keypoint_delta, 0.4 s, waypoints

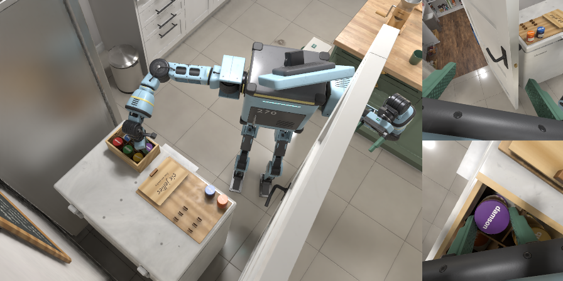R -297 1667 866, 20 98 2, 12 0 -99, 50. L 657 1304 718, -66 50 -56, -41 39 82, 110. Base. Camera 2589, 2 88 48, 100 -2 0

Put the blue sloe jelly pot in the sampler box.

R496477500498499514502499486 L500500500 B500500500
